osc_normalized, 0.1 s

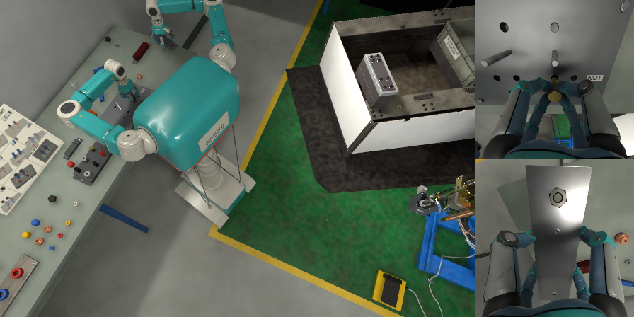R 497 -300 140, -1 0 -100, 72 70 -1, 53, tips 0 -35 123, 34 0 122, 0 32 123, -31 0 122. L 428 43 73, 0 -1 -100, 86 -51 0, 14, tips 0 13 122, 13 0 121, 0 -15 122, -15 0 122. Base. Camera -574 390 1298, 25 -30 -92, -79 -62 -1

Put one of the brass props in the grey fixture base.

[0.000, 0.000, 0.000, 0.000, 0.000, 0.000, 0.40, 0.000, 0.000, 0.000, 0.000, 0.000, 0.000, 0.000, 0.000, 0.000, 0.000, 0.000, 0.000, -0.004, 0.001, -0.015, 0.000, 0.000, 0.000, 1.00, 0.000, 0.000, 0.000, 0.000, 0.000, 0.000, 0.000, 0.000, 0.000, 0.000, 0.000, 0.000, 0.000, 0.000, 0.000]
